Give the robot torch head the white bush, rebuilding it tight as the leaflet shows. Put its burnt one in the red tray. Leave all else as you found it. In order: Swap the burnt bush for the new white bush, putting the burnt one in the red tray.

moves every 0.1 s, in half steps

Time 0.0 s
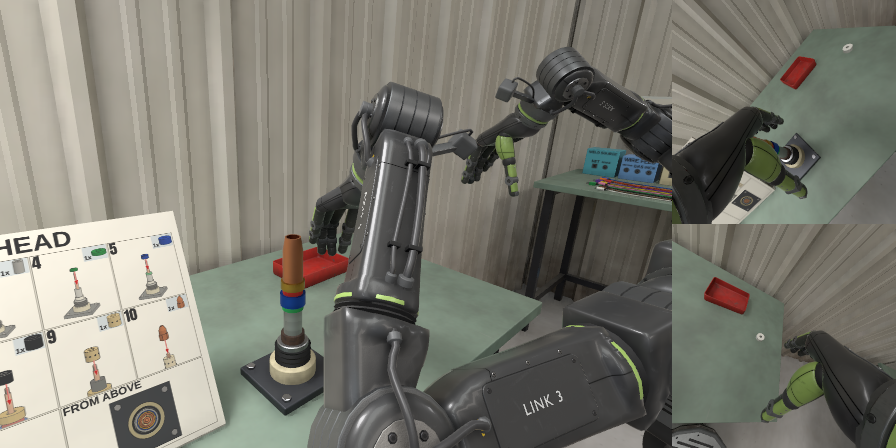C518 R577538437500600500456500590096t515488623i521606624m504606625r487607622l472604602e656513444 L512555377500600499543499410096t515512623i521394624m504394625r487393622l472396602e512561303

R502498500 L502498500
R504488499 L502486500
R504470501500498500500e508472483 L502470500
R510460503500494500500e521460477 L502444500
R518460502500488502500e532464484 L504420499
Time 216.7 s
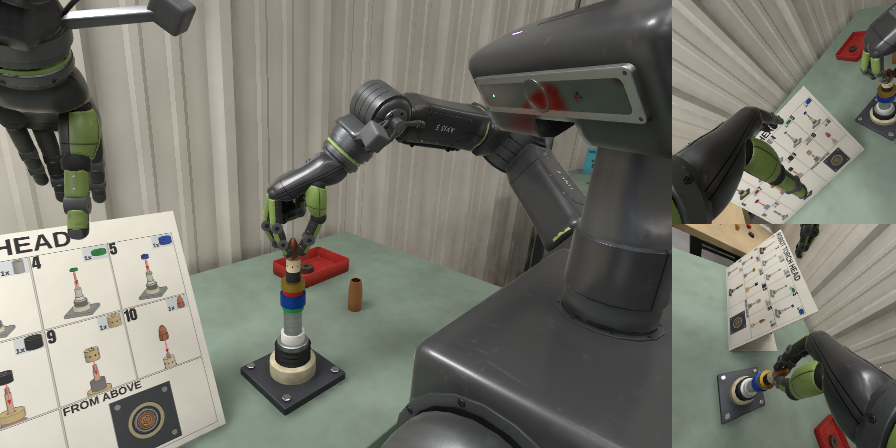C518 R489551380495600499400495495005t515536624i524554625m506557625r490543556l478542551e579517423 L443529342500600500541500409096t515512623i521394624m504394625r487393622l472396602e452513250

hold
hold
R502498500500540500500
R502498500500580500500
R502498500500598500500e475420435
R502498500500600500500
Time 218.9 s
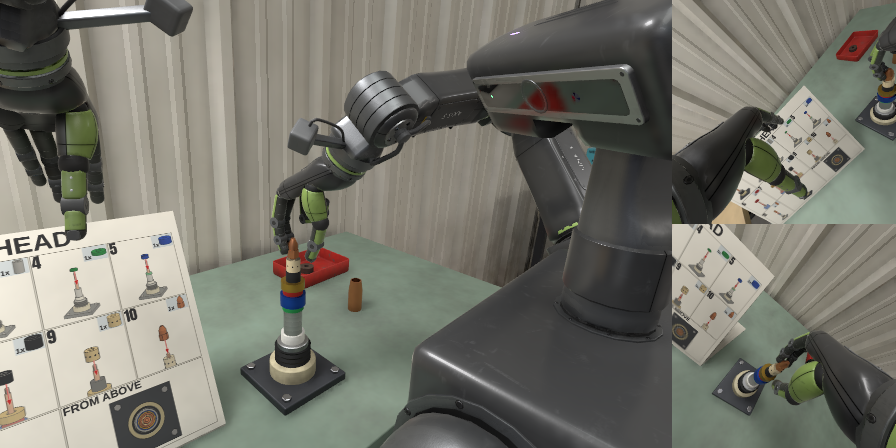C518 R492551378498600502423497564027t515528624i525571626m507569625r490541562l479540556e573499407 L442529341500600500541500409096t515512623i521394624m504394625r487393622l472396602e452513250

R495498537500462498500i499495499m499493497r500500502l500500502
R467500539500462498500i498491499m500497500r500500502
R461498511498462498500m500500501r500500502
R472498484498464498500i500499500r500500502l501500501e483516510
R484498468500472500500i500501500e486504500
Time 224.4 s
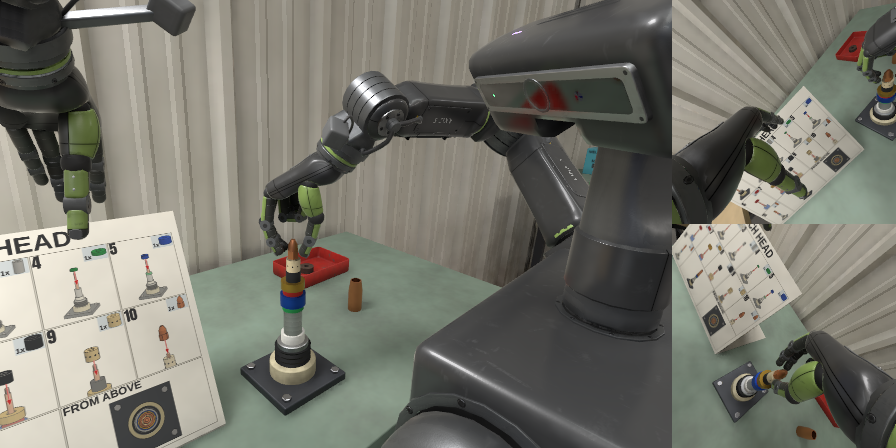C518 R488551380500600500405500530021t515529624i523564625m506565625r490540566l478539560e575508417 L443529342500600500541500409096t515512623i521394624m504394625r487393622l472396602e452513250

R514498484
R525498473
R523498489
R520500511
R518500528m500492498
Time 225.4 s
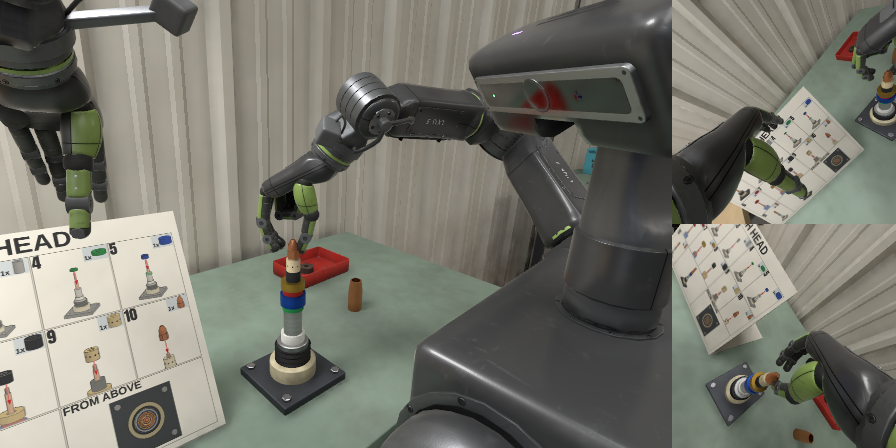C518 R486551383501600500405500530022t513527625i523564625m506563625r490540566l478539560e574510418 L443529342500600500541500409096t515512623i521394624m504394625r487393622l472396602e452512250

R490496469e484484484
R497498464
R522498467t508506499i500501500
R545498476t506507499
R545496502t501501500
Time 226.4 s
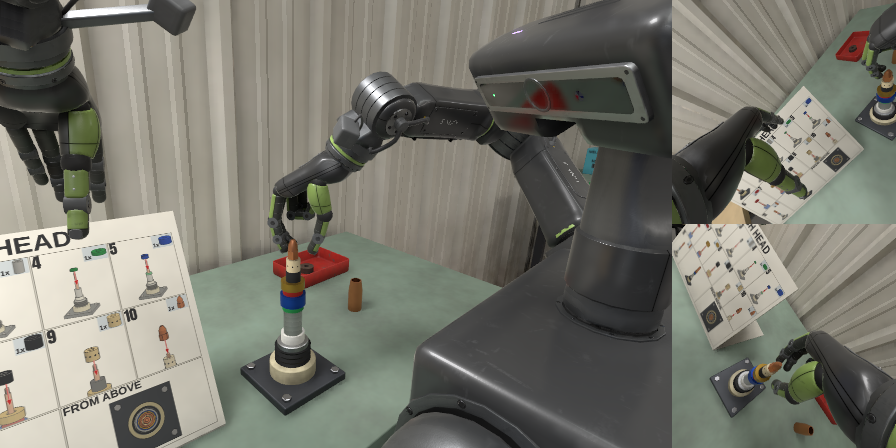C518 R490551383500600500405500530022t515528624i524567626m506563624r490540566l478539560e578510419 L443529342500600500541500409096t515512623i521394624m504394625r487393622l472396602e452512250

R462500501i499496499m500501500e466494488
R479498481i500499500m500503501e478486485
R490496469
R495498464t504503500
R520498469t507506499
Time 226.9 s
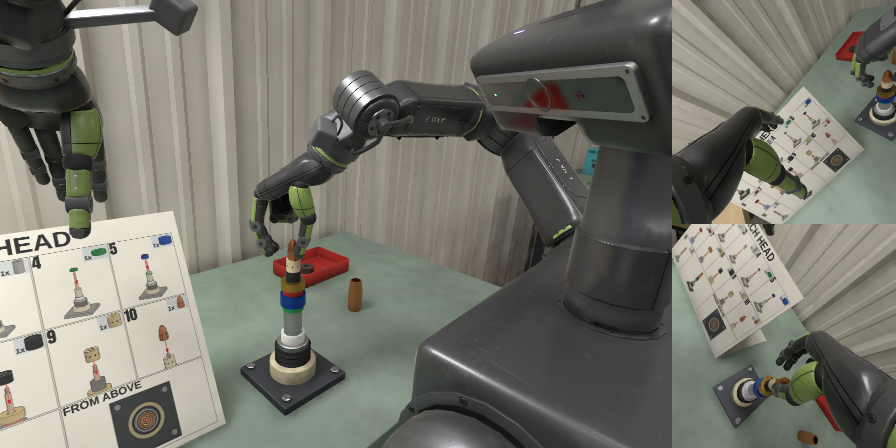C518 R485551378500600500405500530026t513524625i524565626m506565625r490540566l478539560e572508416 L443529342500600500541500409096t515512623i521394624m504394625r487393622l472396602e452512250

R548498480t504505499
R545496502t501501500
R527498523
R519502534t499499500m499493498
R511502535t499500500m499489497
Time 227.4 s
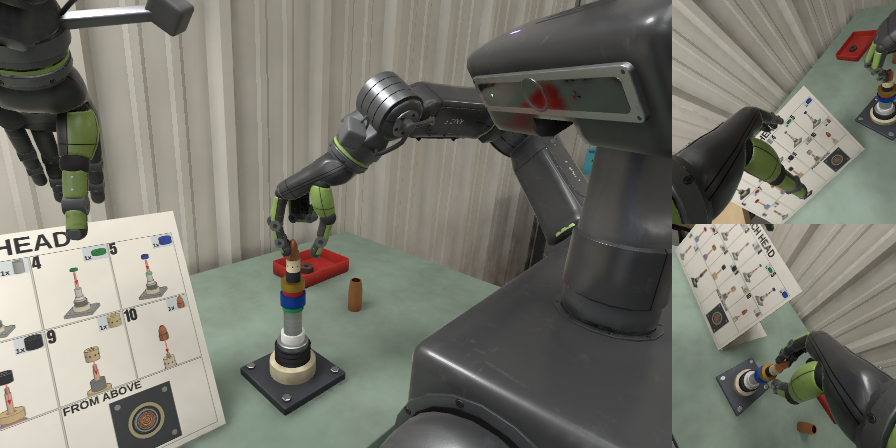C518 R492551380499600500404499529026t516528624i526570626m506569626r490540566l478539560e578509418 L442529342500600500541500409096t515512623i521394624m504394625r487393622l472396602e452512250

R484500532m499490497
R459502528i497493498m500497499e471500494
R462500503m500501501e466494488
R479498479i500499500m500503501e474490487
R490496467i500501501e480488487
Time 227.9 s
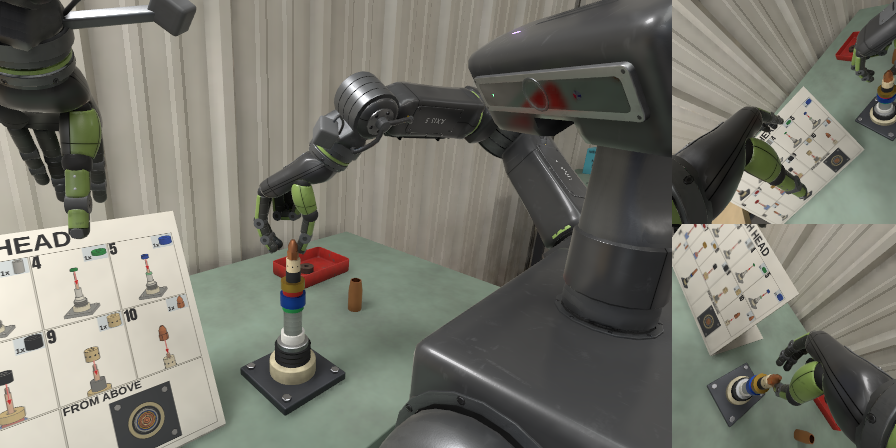C518 R486551382501600500405500530025t509525624i524565625m506565625r490540566l478539560e573509417 L443529342500600500541500409096t515512623i521394624m504394625r487393622l472396602e452512250

R495498464m500501500
R520498467t508505500
R545498478t505506499
R545498502t501501500
R527498523t499500500
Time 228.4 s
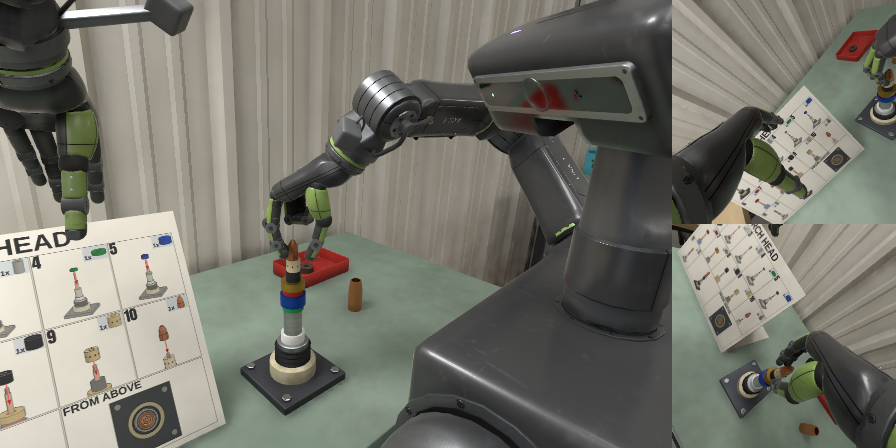C518 R491551376499600501404499529024t517529624i523565626m507572627r490540566l478539560e576508416 L442529341500600500541500409096t515512623i521394624m504394625r487393622l472396602e452512250

R519502534
R513500535m499489497
R486500532i499497499m500490497
R459502528i498492498m500496499
R460502503m500501501
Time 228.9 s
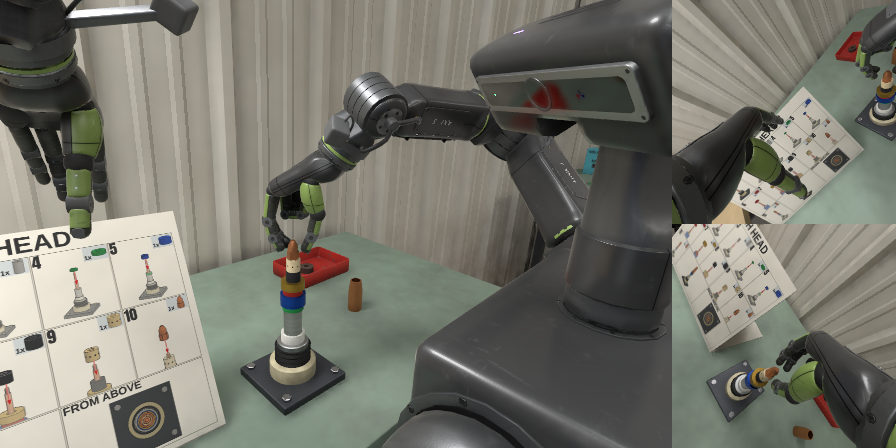C518 R487551384500600500405500530020t515528624i523565625m506562624r490540566l478539560e576511419 L443529342500600500541500409096t515512623i521394624m504394625r487393622l472396602e452512250

R477498481i500499500m500503501e476488483
R490496469i500501500e483484482
R497498464
R522498467t508505500
R545498478t505506499
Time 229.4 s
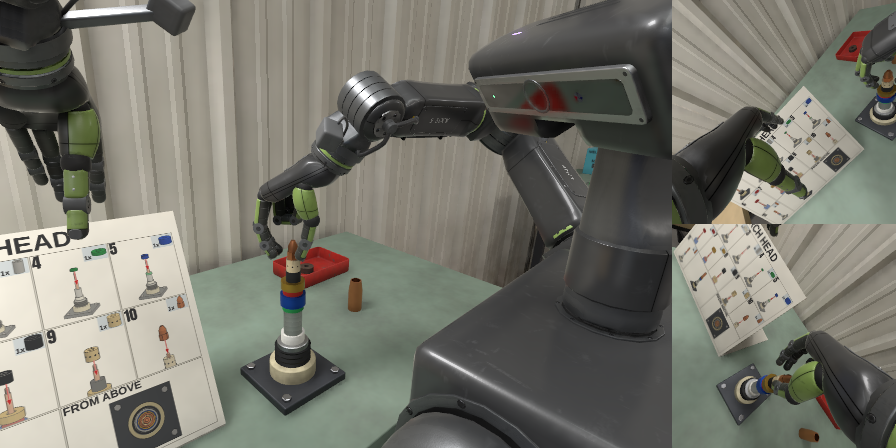C518 R488551376500600501405500530022t516528625i523565625m506565625r490540566l478539560e572508415 L443529342500600500541500409096t515512623i521394624m504394625r487393622l472396602e452513250

R543498502t501501500
R527498523t499500500
R519500534m499493498
R513500535m499489497
R484502534m499490497
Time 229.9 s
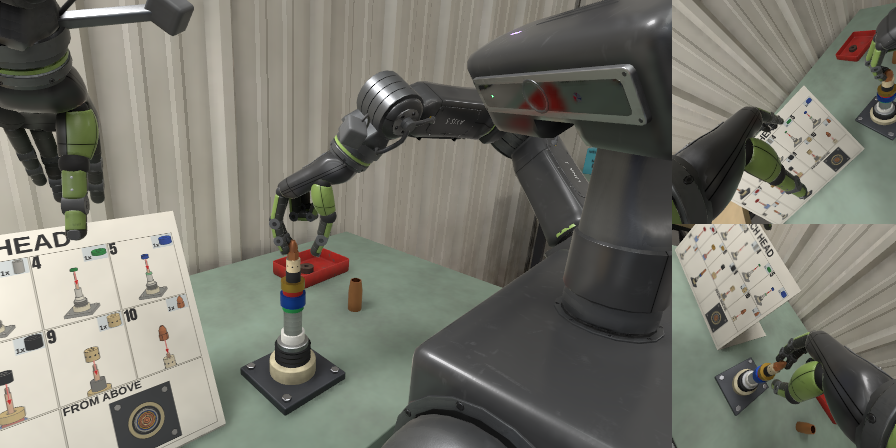C518 R492551380499600500404499529026t515528625i526571626m506568626r490540566l478539560e579510418 L443529341500600500541500409096t515512623i521394624m504394625r487393622l472396602e452512250

R460504532i497494499
R460502503i499495500m500501501e466494488
R479498481i500499500
R505496477m501503501
R520496483
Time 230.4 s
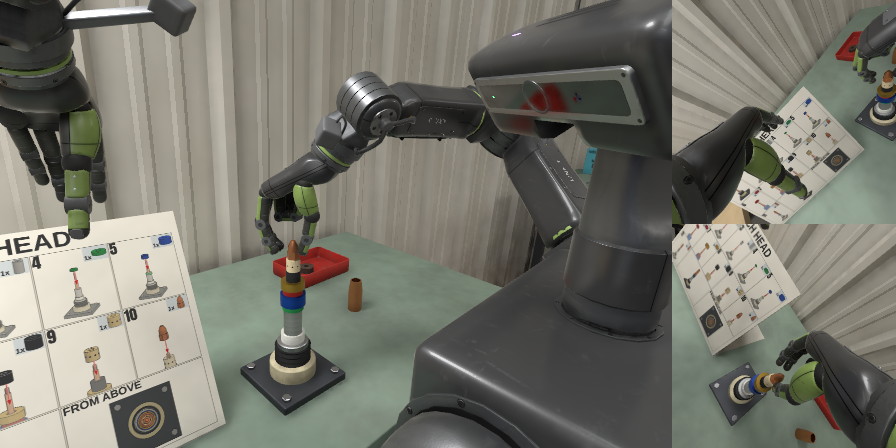C518 R487551381500600500405500530024t513526625i523565625m506565625r490540566l478539560e574509417 L443529342500600500541500409096t515512623i521394624m504394625r487393622l472396602e452513250

R517498492t504504499m500501500
Rt501501500
hold
hold
R514498484
R526498470
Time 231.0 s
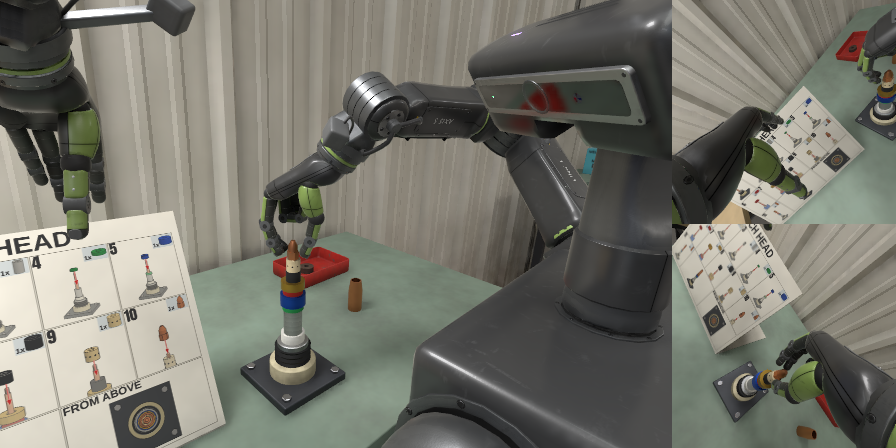C518 R489551379500600500405500530022t515528625i523565625m506565625r490540566l478539560e575509417 L443529342500600500541500409096t515512623i521394624m504394625r487393622l472396602e452513250

R524498487
R518498514
R518500528m500491498
R512500533m500490497
R486502534m500490497
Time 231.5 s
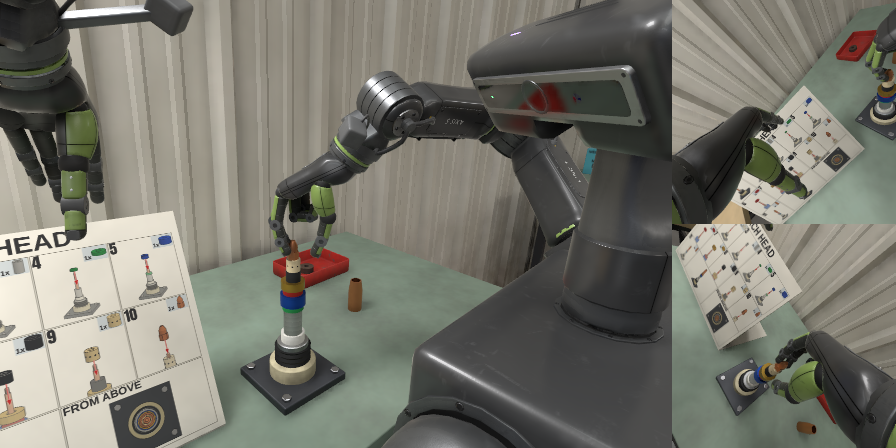C518 R492551379499600500404499529026t515528625i526568626m506570627r490540566l478539560e579510419 L442529341500600500541500409096t515512623i521394624m504394625r487393622l472396602e452513250

R460504532e471500496
R460502505i499496499m500501500
R477498479i500499500m500503501
R490498467
R497496464m500502501
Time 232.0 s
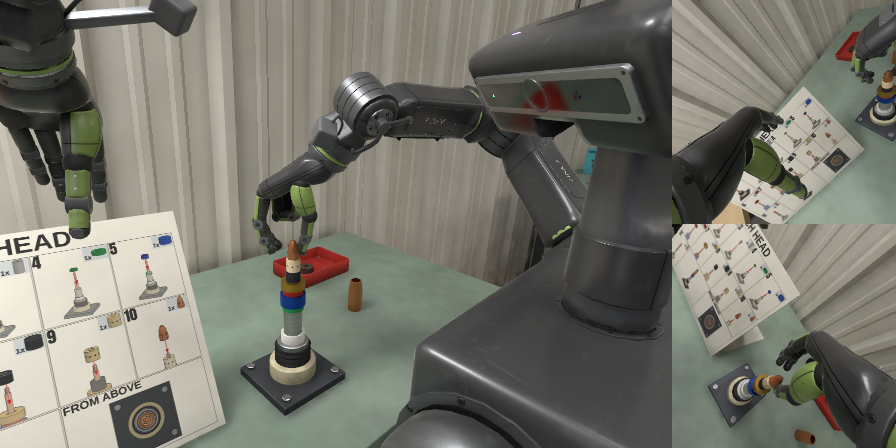C518 R485552382501600500405500530025t510524625i524565625m506564625r490540566l478539560e572509416 L443529342500600500541500409096t515512623i521394624m504394625r487393622l472396602e452513250

R522496469t507506499
R545498478t504506499
R543498502t501502500
R527498523t499500500
R519502534m499493498
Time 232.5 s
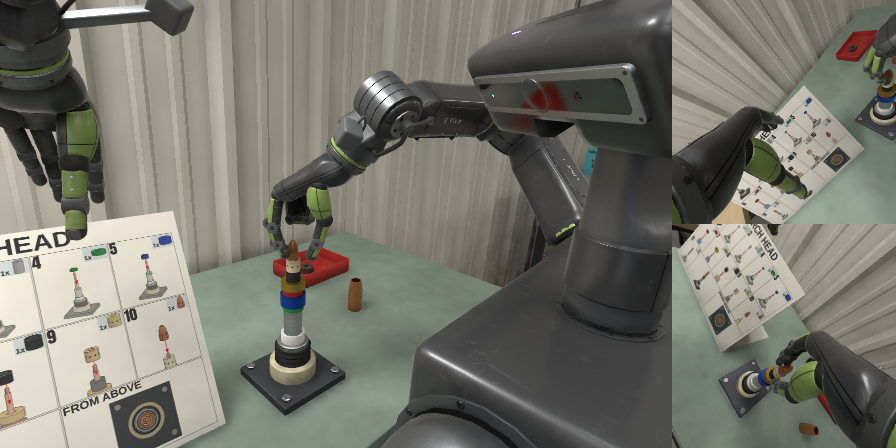C518 R491551377499600500404499529025t516529624i524565625m508573627r490540566l478539560e577509417 L443529341500600500541500409096t515512623i521394624m504394625r487393622l472396602e452512250

R511502535t499499500m498489497
R484500534i499499500m499489497
R460502536m500492497
R461502509i498496499m500499500e466494488
R480500483i499499500m500503501
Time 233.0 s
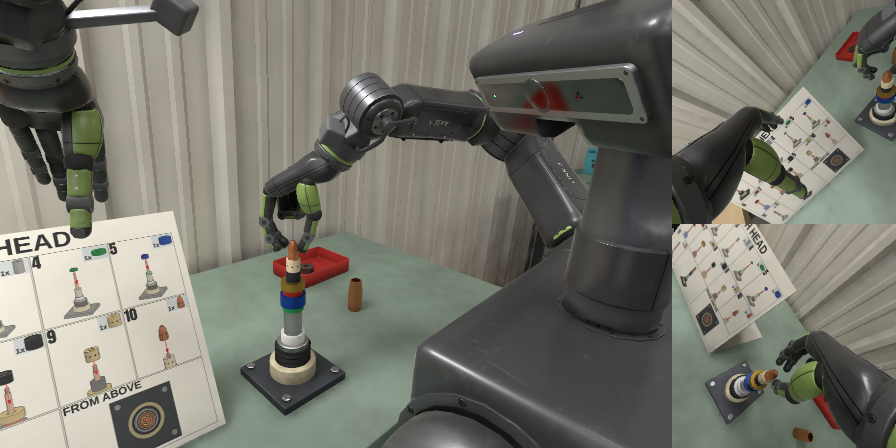C518 R486552384500600500405500530020t515528624i524565626m506562624r490540566l478539560e574510418 L443529342500600500541500409096t515512623i521394624m504394625r487393622l472396602e452512250

R505498475
R520498481i500501500
R517498492t505502500
R508498499
Rt500501500
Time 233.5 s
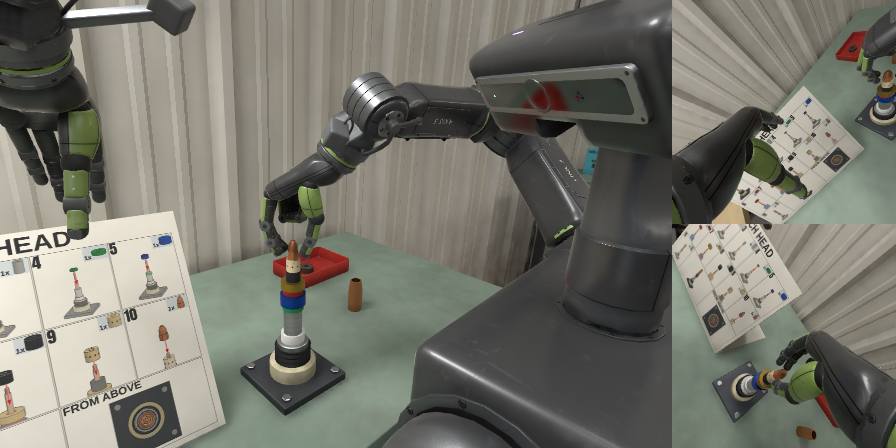C518 R488552380500600501405500530022t516528625i523565625m506565625r490540566l478539560e575509417 L443529342500600500541500409096t515512623i521394624m504394625r487393622l472396602e452513250

hold
R502498502500498500500t499505500i500495500m500495500
R504498499500486500500t500505500
R504500499500472502500t500505500i500495500m500495500
R502500502500466502500t500505500i500495500m500495500
